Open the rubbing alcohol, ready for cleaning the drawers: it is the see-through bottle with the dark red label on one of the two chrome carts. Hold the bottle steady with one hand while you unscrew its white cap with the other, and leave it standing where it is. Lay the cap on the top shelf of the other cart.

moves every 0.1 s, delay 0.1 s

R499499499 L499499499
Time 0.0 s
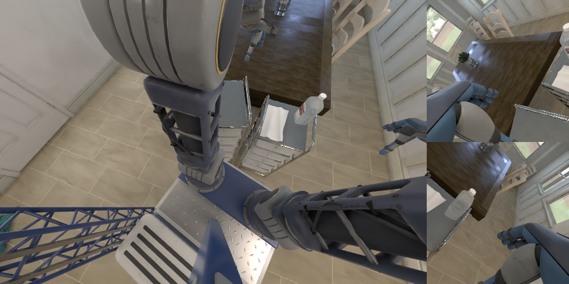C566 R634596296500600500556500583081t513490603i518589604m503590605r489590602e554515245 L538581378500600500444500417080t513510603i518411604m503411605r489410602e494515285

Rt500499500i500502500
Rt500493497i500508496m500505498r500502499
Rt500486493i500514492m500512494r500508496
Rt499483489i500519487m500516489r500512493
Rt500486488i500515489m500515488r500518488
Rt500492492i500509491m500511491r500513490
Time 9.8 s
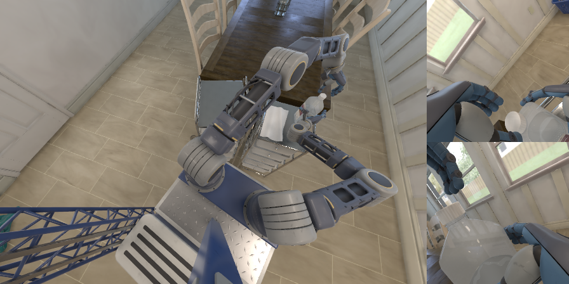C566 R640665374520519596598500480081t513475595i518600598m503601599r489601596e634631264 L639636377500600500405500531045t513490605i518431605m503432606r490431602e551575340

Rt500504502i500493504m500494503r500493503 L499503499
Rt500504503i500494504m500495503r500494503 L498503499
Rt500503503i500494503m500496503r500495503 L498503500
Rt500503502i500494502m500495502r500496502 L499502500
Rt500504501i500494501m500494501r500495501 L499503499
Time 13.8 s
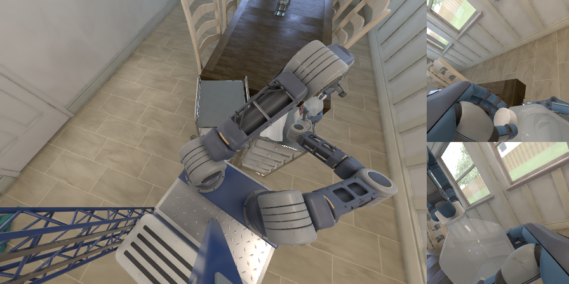C566 R640661374520519596598500479070t513496605i518581606m503576606r490576602e634626264 L641637377500600499418500443023t513479604i518444605m503443605r490449602e561557317

L501499500501458500500m501511496
L501499500501458500500
R499500500i500494501 L501499499501462501500
L500499500500467501500
L499499500500475500500
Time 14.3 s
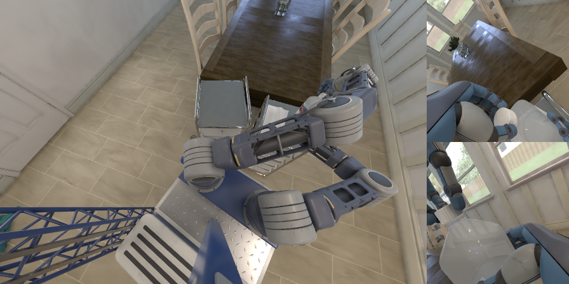C566 R640661374520519596598500479070t513495605i517579606m503576605r490576602e634626264 L641637378500600500482500402022t512479604i519444605m503443605r490449602e576575297

L498499500500483500500
L498499499500491501500
R499499499
L499499500t506468486m501513495
hold
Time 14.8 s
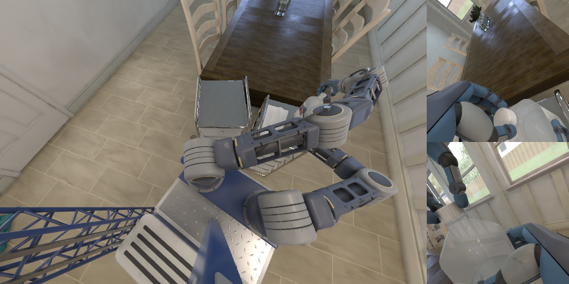C566 R640665374520519596598500480070t513495605i518580606m503576605r490576602e634630264 L641642378500600500510500401022t512479604i519445605m503442606r490449602e578588300

hold
Lt504475491i498514495m500509496
Lt501491498i499505499m500503499
Lt499501500i500499500m500499500r500499500
Lt499503500i501497500m500497500r500496500
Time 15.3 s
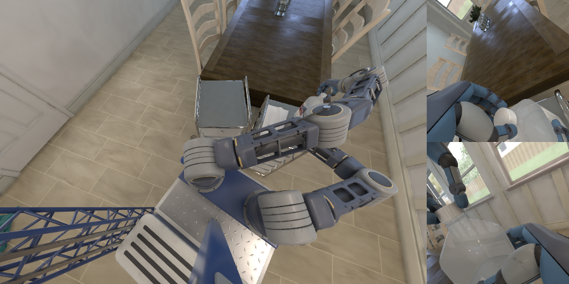C566 R640661374520519596598500479070t513495605i518580606m503576605r490576602e634626264 L641637378500600500510500400023t513479604i519444605m503442605r490449602e578583300

Lt500504500i501495500m500495500r500494500
Lt501508500i500491500m500491500r500487500
Li499493500m500495500r500488500
Lt501503500i498496500
hold
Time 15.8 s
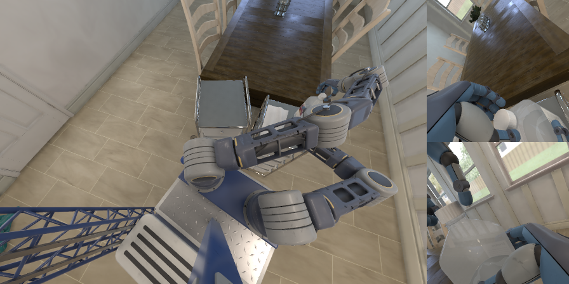C566 R640665374520519596598500480071t512495605i518580606m503576605r490576602e634630264 L641642378500600500510500400040t512487605i519435605m503434606r490437602e578588300

Lt500499500
hold
hold
L499499499500501500500
L499499499500506500500
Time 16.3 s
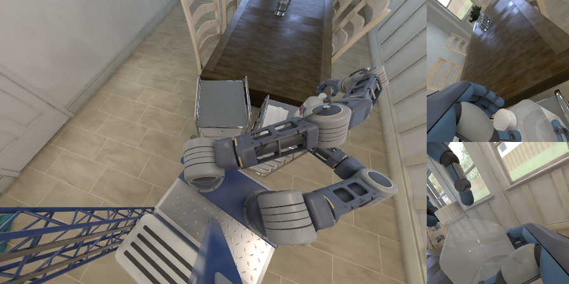C566 R640665374520519596598500480071t512495605i518580606m503576605r490576602e634630264 L641642378500600500510500400040t513487605i518434605m503434605r490434602e578588300

L499499499500512500500e498490490
L499498499500520499500
Rt500513502i499493501m500495500 L499499498500527499500
L498499499500533500500
L498499499500538500500
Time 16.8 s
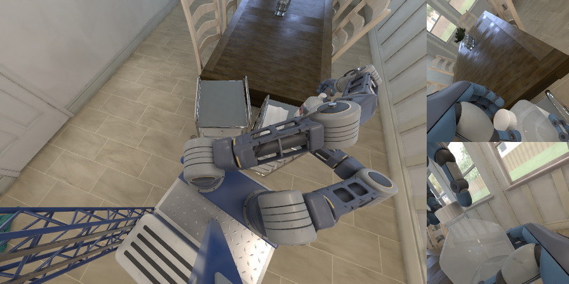C566 R640665374520519596598500480070t512495605i517580606m503576605r490576602e634630264 L641642378500600500480500402040t513487605i518434605m503434605r490434602e576579296

L498499499500540500500
L499499498500541500500
L499498498500541500500
L499497498500540500500
L498498499500537499500
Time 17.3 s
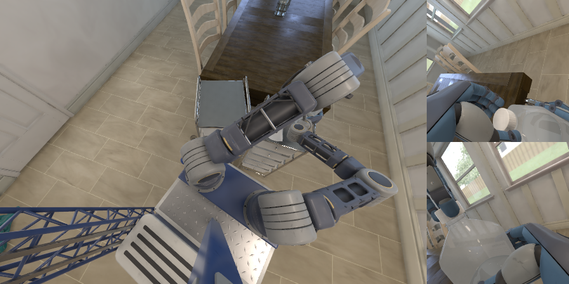C566 R640665374520519596598500480070t512495605i517580606m503576605r489576602e634630264 L641642377499600500419500442040t513487605i518434605m503434605r490434602e561562316

L498498500500532499500
L498498500499524500500
L499499500499517500500e496513515
L499499500500509499500
L499500499
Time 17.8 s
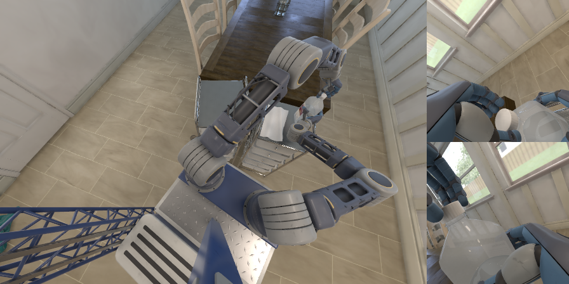C566 R640665374520519596598500480070t512495605i517580606m503576605r489576602e634630264 L640641377500600500400500491040t513487605i518434605m503434605r490434602e552566334

hold
hold
hold
hold
hold
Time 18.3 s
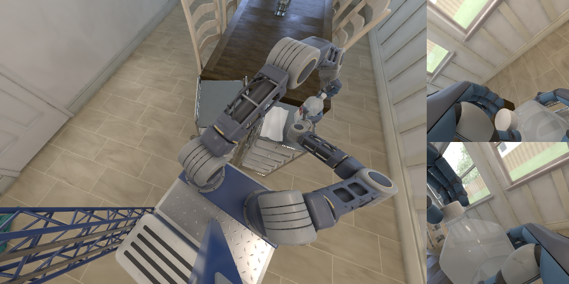C566 R640665374520519596598500480070t512495605i517580606m503576605r489576602e634630264 L640641377501600500400501493040t513487605i518434605m503434605r490434602e552567334

L499500498
hold
L500499499
hold
L499499499500500501500
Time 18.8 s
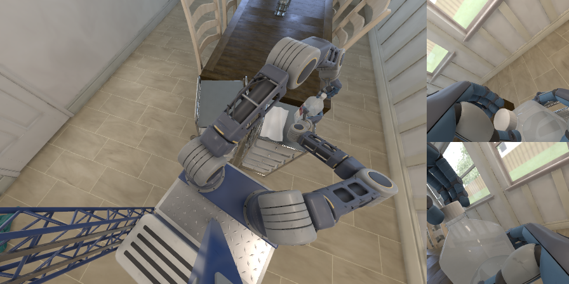C566 R640665374520519596598500480070t512495605i517580606m503576605r489576602e634630264 L641642377501600500400501493040t513487605i518434605m503434605r490434602e552567334

Lt500495500i500505500m500505500r500505500
L499499500
Lt500495500i500505500m500505500r500505500
Lt500495500i500505500m500505500r500505500
Li500505500m500505500r500505500
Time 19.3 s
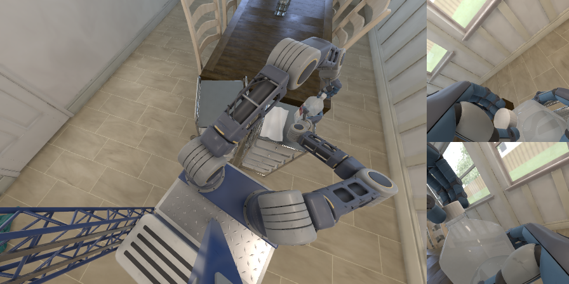C566 R640665374520519596598500480070t512495605i517580606m503576605r489576602e634630264 L640642377500600500400500493031t513483605i518439605m503439605r490439602e552567334

Lt500501500i500505500m500506500r500505500
Lt500499500i500501500m500501500r500506500
Ri500495501m500495500r500496501 Lt501486496i500506498m501503498
Lt502472491i499512496m501506497
Lt503465486i499517494m501509496
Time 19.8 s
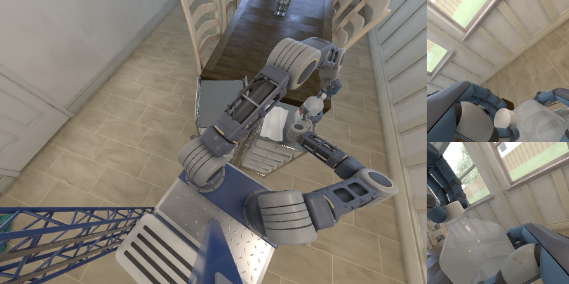C566 R640665374520519596598500480070t512495605i517580606m503576605r489576602e634630264 L640642377500600500400500493026t513482605i518443605m503443606r490447602e552567334

L499498500500497499500t503468487i499517494m500510496
L499498500500491499500t501476492i499514496m500510497r500501500
L500498500500484500500t501479493i499513496m500509497
L500499499500477501500
L500500499500470501500m501509497
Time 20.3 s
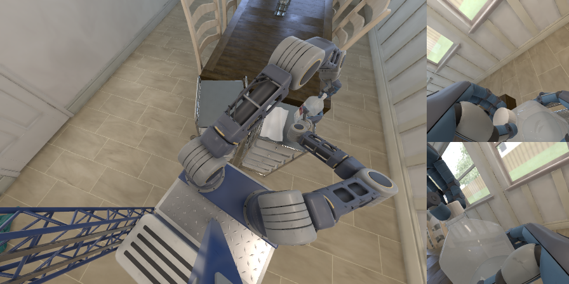C566 R640665374520519596598500480070t513496605i517581606m503576606r489575603e634630264 L641642377500600500402500480023t514478604i518444605m503442605r490448602e553565331

L500500500500464500500
L500500501500460500500t501477492i500514496
L500500501500459500500t501474490i500516495m501510496
Rt497513502i500493501r501497500 L500499500501459500500t502471488i499517494m501511496
L500499500501459501500t502469487i498518494m501512496
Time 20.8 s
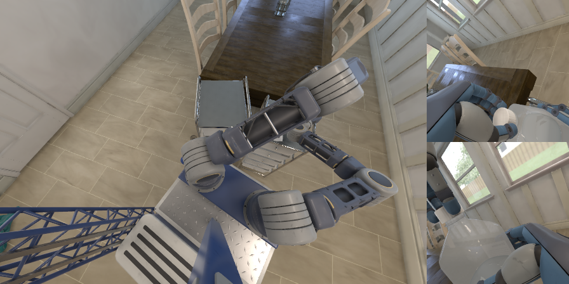C566 R640661374520519596598500479070t513496605i517581606m503576606r489575603e634626264 L641637377500600499436499423022t513478604i519444605m503442605r490449602e567561307

L500499500501461501500
L499499500501465500500
L499499500500472500500
L498499501500480500500
L498499501500487500500t503472489i500516494
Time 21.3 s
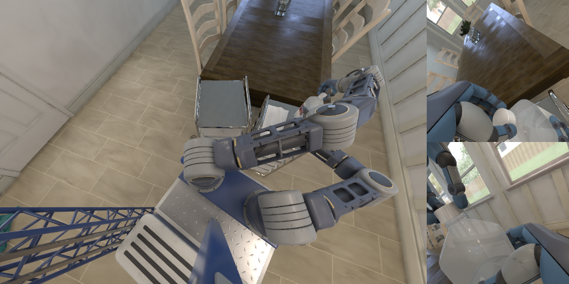C566 R640665374520519596598500480070t512495605i517580606m503576606r490576603e634630264 L641642378500600500499500400022t512478604i517444605m503442606r490449602e578585298

Lt502478493i500512496m501509497
hold
Rt500513502i500495501r499497500
L499499500
hold
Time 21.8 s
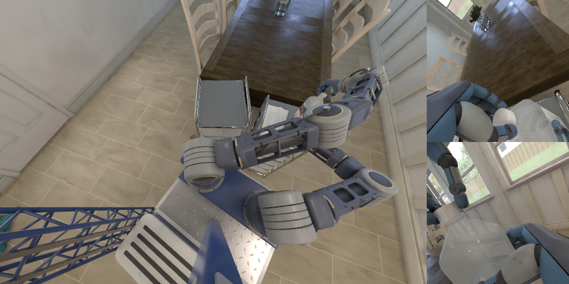C566 R640661373520519596598500479070t512495605i517580606m503576606r490576603e634626264 L641637378500600500510500400023t512479604i518445605m504442606r490449602e578584300

hold
hold
hold
L499498500
hold
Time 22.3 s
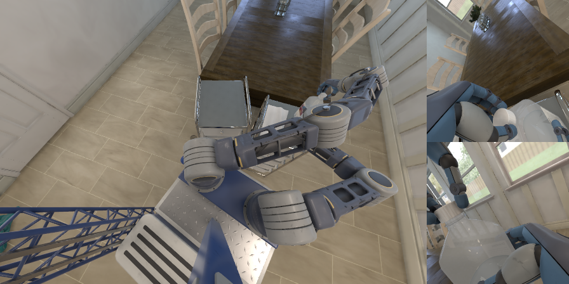C566 R640661374520519596598500479070t512496605i517581606m503576606r489576603e634626264 L642637378500600500510500400023t512479604i518445605m504442606r490449602e578584300

Lt503477492
hold
hold
Lt502488497i500506498m500505498
Lt499500500i500501500m500501500
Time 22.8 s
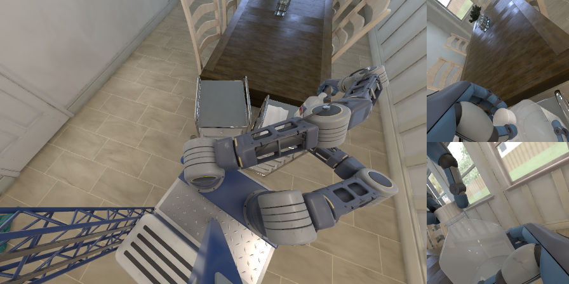C566 R640665374520519596598500480070t512496605i518581606m503576606r489576603e634630264 L641641378500600500510500401023t513479604i518445605m504442606r490449602e578588300

Lt500502500i500498500m500498500r500498500
Lt500503500i500496500m500495500r500495500
Lt500507500i500491500m500491500r500489500
Lt500507500m500493500
Lt500504500m500497500r500491500
